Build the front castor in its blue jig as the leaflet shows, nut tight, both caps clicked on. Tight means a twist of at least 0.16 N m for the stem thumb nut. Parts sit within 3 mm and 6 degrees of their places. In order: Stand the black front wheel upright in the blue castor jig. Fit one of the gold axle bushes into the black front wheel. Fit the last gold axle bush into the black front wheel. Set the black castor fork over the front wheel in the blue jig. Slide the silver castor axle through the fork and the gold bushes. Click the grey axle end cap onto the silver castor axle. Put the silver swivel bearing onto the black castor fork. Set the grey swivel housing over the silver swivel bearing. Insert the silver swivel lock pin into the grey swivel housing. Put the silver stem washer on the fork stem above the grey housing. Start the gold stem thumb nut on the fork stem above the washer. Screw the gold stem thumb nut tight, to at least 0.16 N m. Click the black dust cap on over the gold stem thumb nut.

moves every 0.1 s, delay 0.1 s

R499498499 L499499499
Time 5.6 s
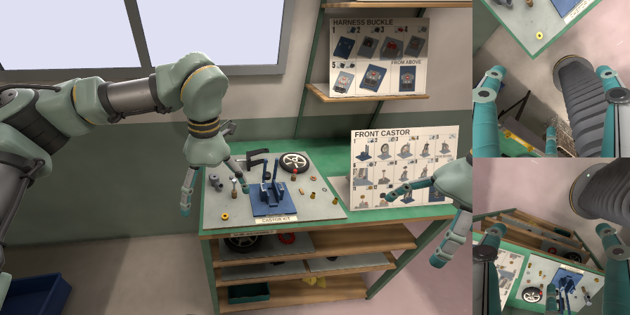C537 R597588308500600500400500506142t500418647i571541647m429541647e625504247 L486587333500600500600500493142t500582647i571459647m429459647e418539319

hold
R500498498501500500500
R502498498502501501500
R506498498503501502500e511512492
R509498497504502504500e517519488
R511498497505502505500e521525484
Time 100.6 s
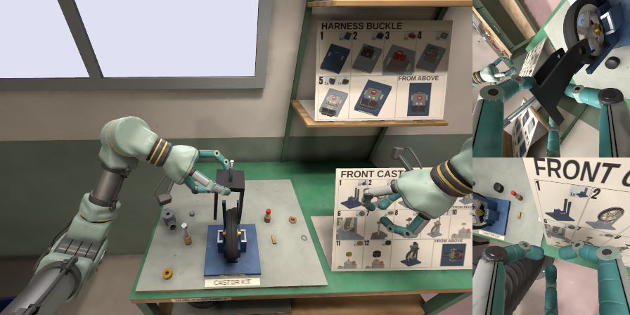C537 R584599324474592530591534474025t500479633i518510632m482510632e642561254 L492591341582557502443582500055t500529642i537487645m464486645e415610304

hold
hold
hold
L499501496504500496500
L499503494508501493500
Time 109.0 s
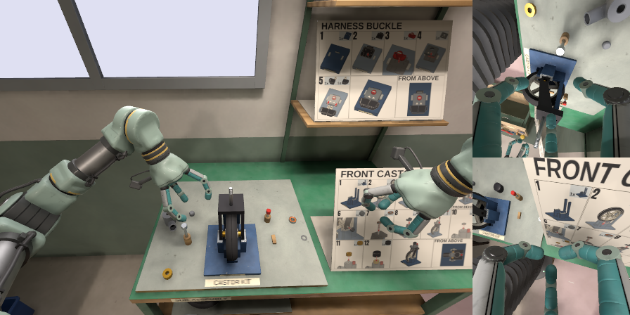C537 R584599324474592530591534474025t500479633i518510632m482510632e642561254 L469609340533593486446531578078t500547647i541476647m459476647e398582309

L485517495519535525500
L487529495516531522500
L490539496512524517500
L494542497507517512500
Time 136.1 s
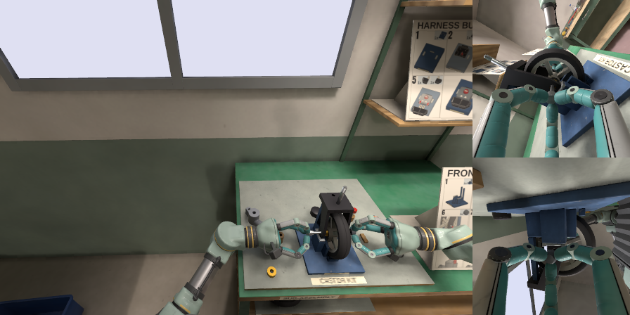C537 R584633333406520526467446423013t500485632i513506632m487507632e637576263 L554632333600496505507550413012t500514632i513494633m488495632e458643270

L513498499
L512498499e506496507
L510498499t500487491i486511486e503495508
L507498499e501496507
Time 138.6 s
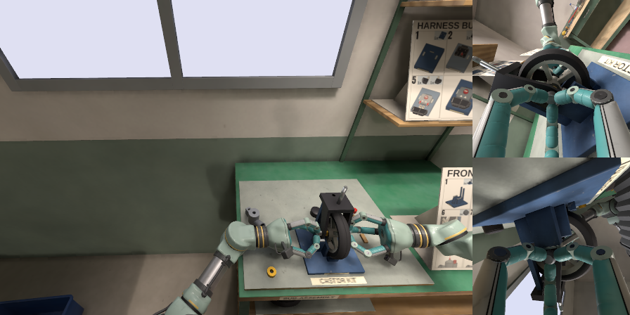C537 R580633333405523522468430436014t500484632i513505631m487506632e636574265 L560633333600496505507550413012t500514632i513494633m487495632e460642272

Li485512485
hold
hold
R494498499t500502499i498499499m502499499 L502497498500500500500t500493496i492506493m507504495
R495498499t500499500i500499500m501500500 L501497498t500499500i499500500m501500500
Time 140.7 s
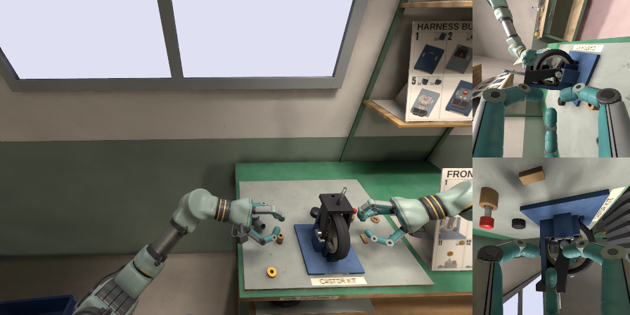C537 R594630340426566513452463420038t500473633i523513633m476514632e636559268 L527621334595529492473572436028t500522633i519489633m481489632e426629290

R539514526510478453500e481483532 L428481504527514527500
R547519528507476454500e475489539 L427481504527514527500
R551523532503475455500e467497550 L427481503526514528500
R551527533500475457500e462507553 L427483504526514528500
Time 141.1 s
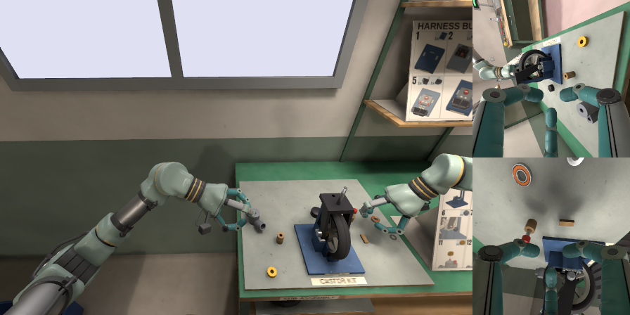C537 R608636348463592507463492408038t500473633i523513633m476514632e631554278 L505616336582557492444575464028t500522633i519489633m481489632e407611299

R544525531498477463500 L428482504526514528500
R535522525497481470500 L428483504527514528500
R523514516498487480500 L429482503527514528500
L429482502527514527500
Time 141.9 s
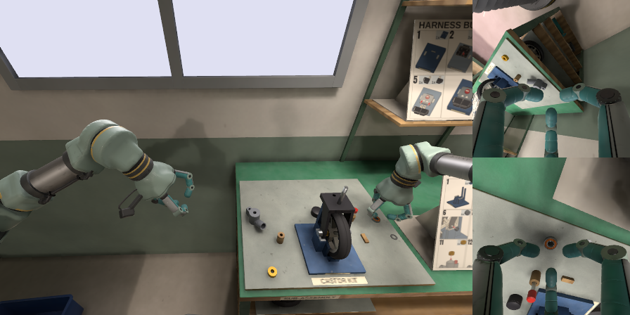C537 R623644357499600500485500401038t500473633i523513633m476514632e620557292 L461607340539590518409535519028t500522633i519489633m481489632e381577296

L468492501511506513500
hold
hold
hold
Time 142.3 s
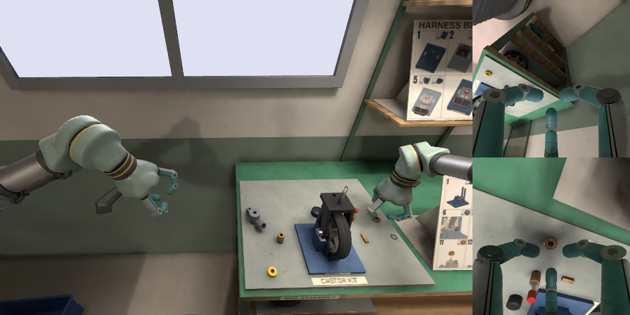C537 R623644357500600500485500401038t500473633i523513633m476514632e620557292 L453605340530592525407523527028t500522633i519489633m481489632e377572292

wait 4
R500499498
hold
hold
R501502499500506500500
R502506500500511499500
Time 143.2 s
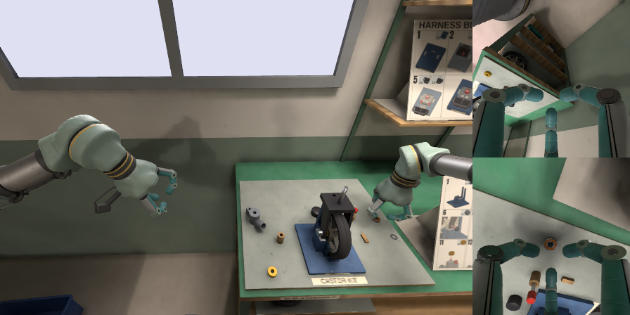C537 R624644357499600500484500401038t500473633i523513633m476514632e620557292 L453605340530592525406523527028t500522633i519489633m481489632e377572292

R502512501500514499500
R502517501500514499500
R501520500500511500500
R501520499
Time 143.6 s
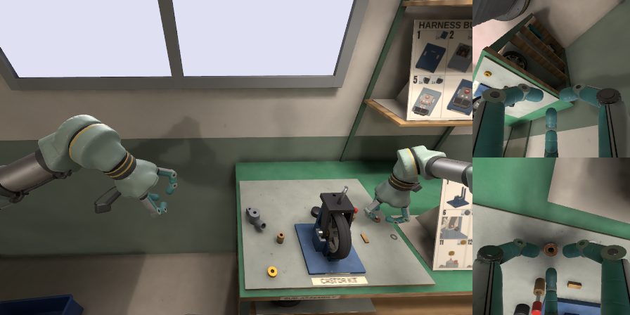C537 R624649358500600500470500405038t500473633i523513633m476514632e618561293 L453605340530592525406523527028t500522633i519489633m481489632e377572292

R500514499
R500508499
hold
R499500498
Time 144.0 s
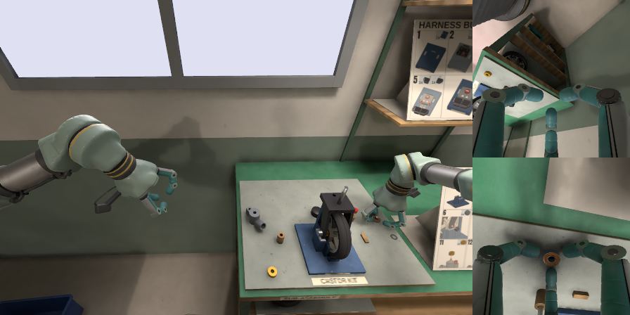C537 R625653358500600500467500405038t500473633i523513633m476514632e617564294 L453605340530592525406523527028t500522633i519489633m481489632e377572292

hold
hold
Rt500504500i496498500m503498501
Rt500512500i489494500m510494501
Rm510494500
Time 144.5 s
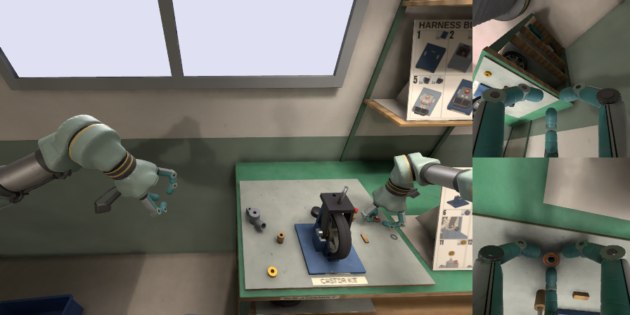C537 R625653358500600500467500405030t500477633i520511633m479512633e617564294 L453605340530592525406523527028t500522633i519489633m481489632e377572292

Rt500501499i499499499m502499499
Rt500499498i498499497m503499497
Rt500501497i495497496m505497496
Rm505497497
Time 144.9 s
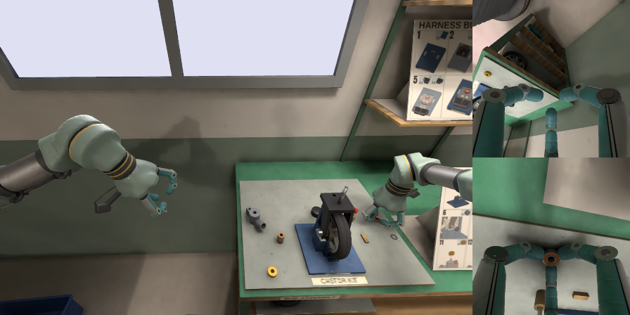C537 R625653358500600500467500405022t500480632i516509632m483510632e617564294 L453605340530592525406523527028t500522633i519489633m481489632e377572292

Rt500503499i495497498m505497498
R499497498
R499491498
R499483498
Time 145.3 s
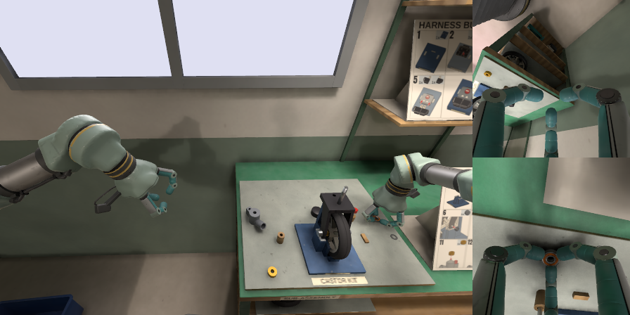C537 R624653358500600500467500405021t500480632i516508632m484509632e617563294 L453605340530592525406523527028t500522633i519489633m481489632e377572292

R495470498500498500500
R489458497500496500500
R479446495500493500500
R471439493500491500500e508464488
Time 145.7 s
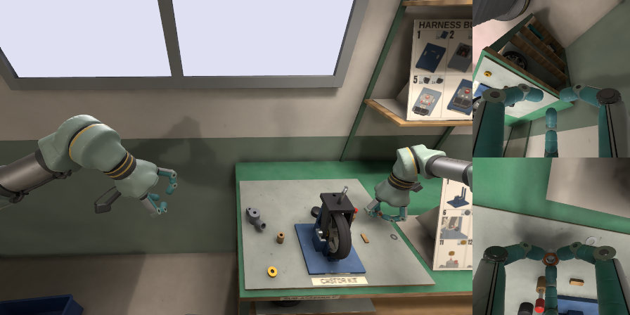C537 R622642358500600500470500404021t500480632i516508632m484509632e619556292 L453605340530592525406523527028t500522633i519489633m481489632e377572292

R464434492500489500500e506465490
R462432491500489500500e504466490
R461432491500488500500e499464493
R460432491500488500500
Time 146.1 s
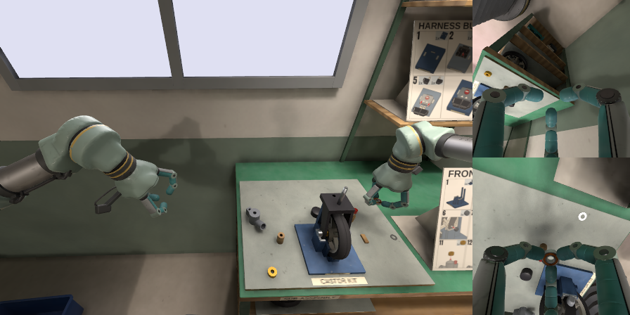C537 R611623356500600500482500402021t500480632i516508632m484509632e622545288 L453606340530592525406523527028t500522633i519489633m481489632e377573292

R460432491500488500500
R459433491499488500500
R456435489499487500500
R451440487499487500500
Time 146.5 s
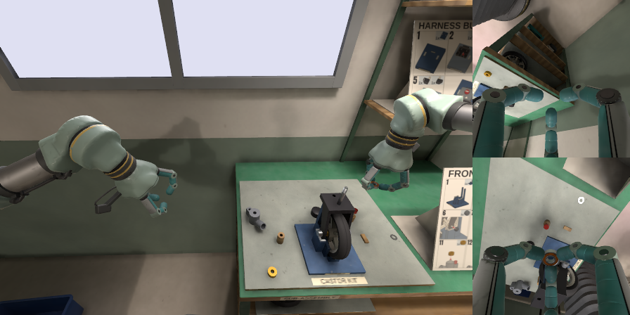C537 R599603354500600500494500400021t500480632i516508632m484509632e620533286 L453606340530592525406523527028t500522633i519489633m481489632e377573292

R444451483500486500500
R439463479500486500500
R438477473500487500500
R442489469499488500500
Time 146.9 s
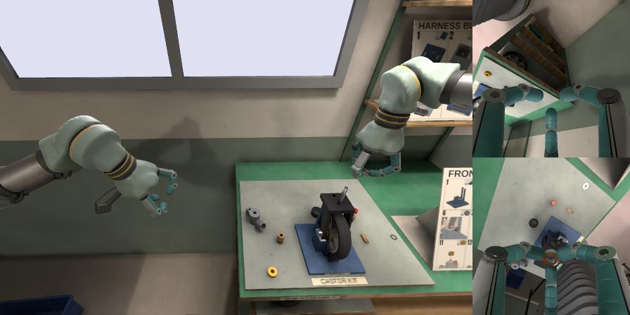C537 R581590348500600501509501400021t500480632i516508632m484509632e616524286 L453606340530592525406523527028t500522633i519489633m481489632e377573293

R460501470500490500500
R479510474
R494510482500496501500
R500507489
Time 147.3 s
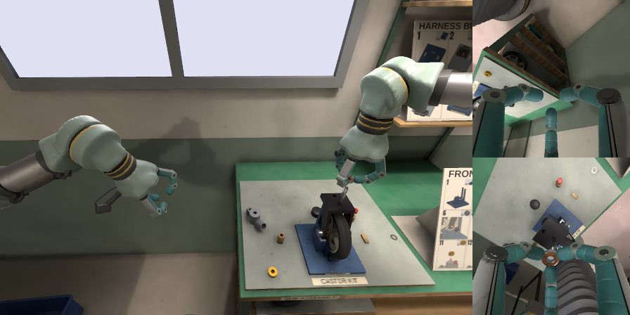C537 R571591341501600501518500402021t500480632i516508632m484509632e616524286 L453606340530592525406523527028t500522633i519489633m481489632e378573293

hold
hold
hold
hold
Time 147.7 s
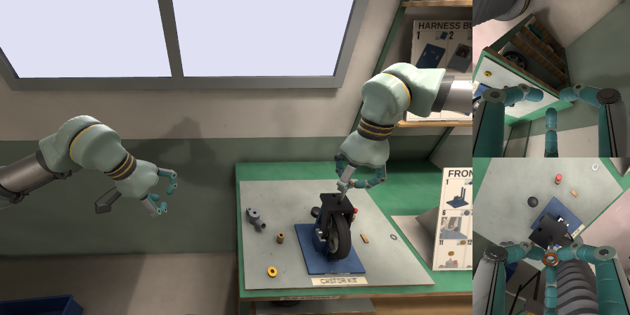C537 R571592340500600500518500402021t500480632i516508632m484509632e616524285 L453606340530592525406523527028t500522633i519489633m481489632e377573292

R499503499498500501500
R500507499497500502500
R500512499497500502500
R500516499 L500499499
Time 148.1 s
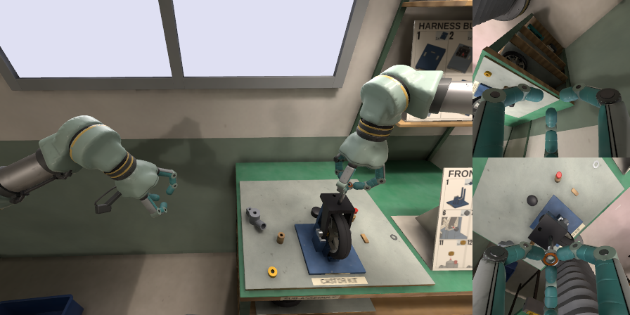C537 R571594340498600498519498402021t500480632i516508632m484509632e616526286 L453606340530592525406523527028t500522633i519489633m481489632e377573293

R500522499499500501500
R500528499
R500531499
R500531499
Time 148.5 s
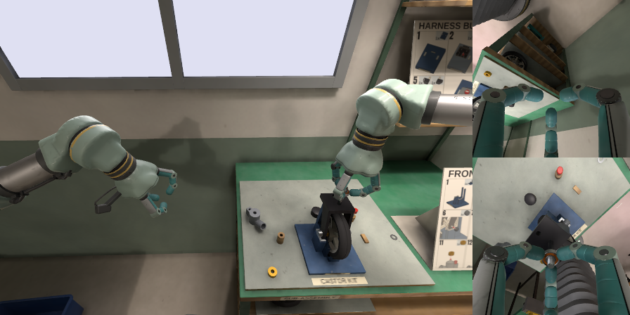C537 R571602340498600497519497402021t500480632i516508632m484509632e617530288 L453606340530592525406523527028t500522633i519489633m481489632e377573292

R500526499
R500520498e498509506
R500512498
hold
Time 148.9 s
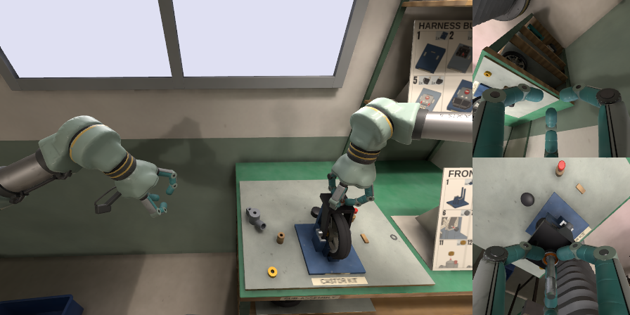C537 R571609340498600497519497402021t500480632i516508632m484509632e617534289 L453606340530592525406523527028t500522633i519489633m481489632e377573292

hold
hold
hold
hold
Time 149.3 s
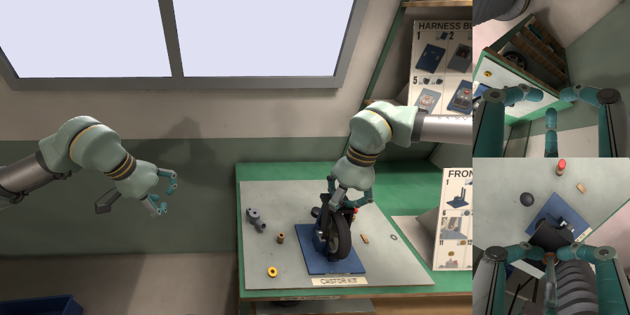C537 R571610340498600497519497402021t500480632i516508632m484509632e617534289 L453606340530592525406523527028t500522633i519489633m481489632e377573292

hold
R501499499
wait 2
Rm503497497
Rt500502499i496499498m503497498
Rt500501499i499500499m501499499
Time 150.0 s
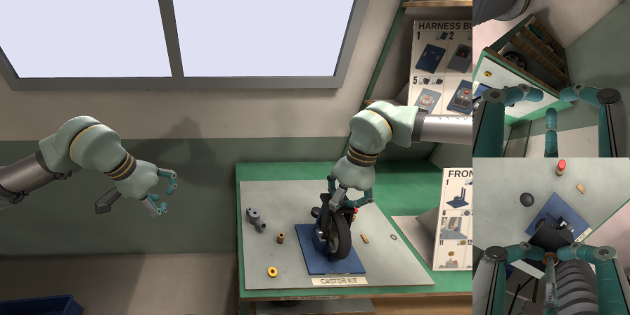C537 R571610340498600497519497402021t500480632i516508632m484509632e617534289 L453606340530592525406523527028t500522633i519489633m481489632e377573292

Rt500499500i501500500m500501500
Rt500498500i502501500m499502500
Rt500496500i503501500m497502500
Rt500495501i504502500m496502500
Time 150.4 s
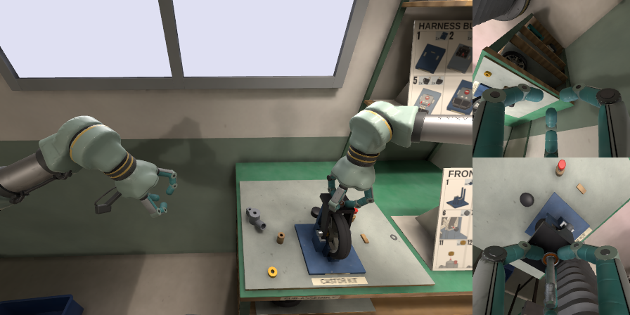C537 R571610340498600497519497402025t500478632i518509632m482510632e617534289 L453606340530592525406523527028t500522633i519489633m481489632e377573292

R500499499t500488500i509506500m491505500
Rt500488501
Rt500489501
Rt500493501
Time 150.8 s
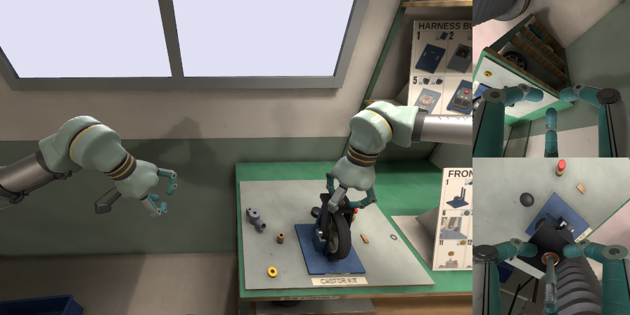C537 R571610340498600497519498402046t500467632i526515632m474515632e617534289 L453606340530592525406523527028t500522633i519489633m481489632e377573292

R500499499
R500494499t500498501
R501487500
R501475500t500502501
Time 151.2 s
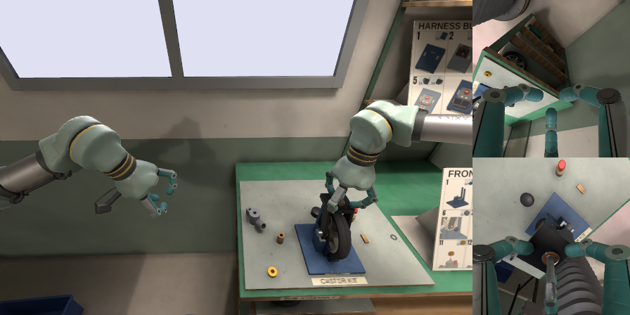C537 R571609340498600497519497402049t500463633i527515632m473515632e617533289 L453606340530592525406523527028t500522633i519489633m481489632e377573292

R500464499t500505500
R496458496500499500500
R491460492500498500500
R479481483500496500500
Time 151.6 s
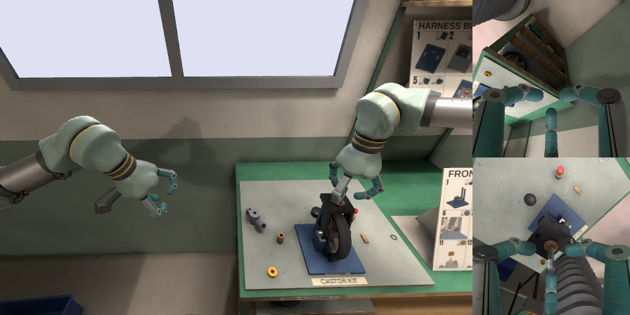C537 R571598339497600497519498402046t500468633i527515632m473515632e617527287 L453606340530592525406523527028t500522633i519489633m481489632e377573292

R467505475500494499500
R455523472500493499500
R447530476501492499500
R441528486501491500500
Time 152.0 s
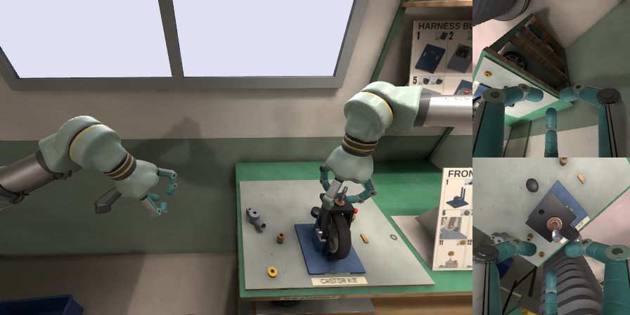C537 R559602333499600497526498403046t500468633i527515632m473515632e613528291 L453606340530592525406523527028t500522633i519489633m481489632e377573293

R437523497501491500500
R437522510501491501500
R439524520501491500500
R446530527501491500500
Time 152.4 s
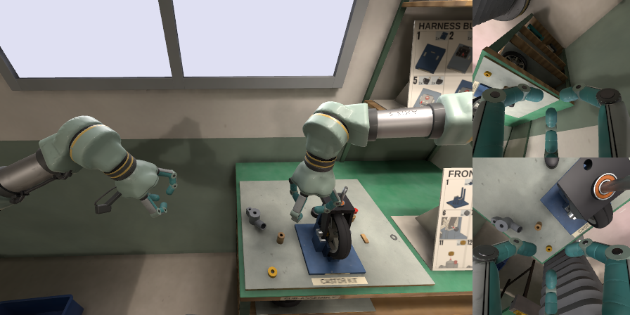C537 R540609334499600498535498406046t500468633i527515632m473515632e600531302 L453606340530592525406523527028t500522633i519489633m481489632e378573292

R452536532501491500500
R459542536501491500500
R464546537501491500500
R469547537502491500500
